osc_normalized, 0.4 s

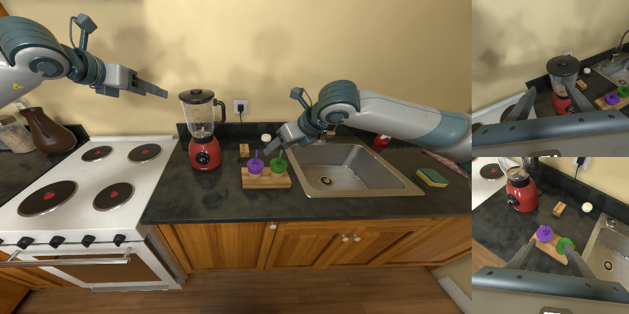R 607 -146 236, 52 26 -82, 45 -89 1, 76. L 678 275 411, 82 -27 -50, -31 -95 0, 76. Base. Head 0 38. Camera 141 0 563, 79 0 -62, 0 -100 0

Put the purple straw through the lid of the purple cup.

[-0.025, -0.029, 0.016, 0.000, 0.000, 0.000, -0.18, 0.002, 0.000, -0.001, 0.000, 0.000, 0.000, -0.19, 0.000, 0.000, 0.000, 0.000, 0.000]
